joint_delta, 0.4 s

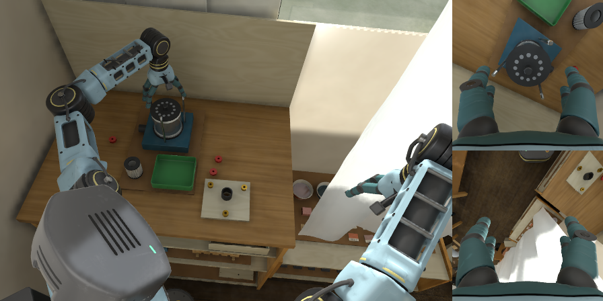R joints 131 -2 -136 30 -32 107 113, 560 -108 475, 0 0 -100, 0 100 0, 112, tips 19 -66 131, 19 66 131, -19 66 131, -19 -66 131. L joints 40 89 -33 75 88 -97 -19, 389 614 236, 1 -1 -100, -100 7 -1, 112, tips 18 66 131, 19 -67 131, -19 -66 131, -19 66 131. Torso joints 784. Base. Camera 137 -150 1052, 33 46 -82, 86 -51 5

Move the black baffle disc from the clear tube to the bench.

L503492503487485495481500t500500500i500500500m500500500r500500500 B500500500
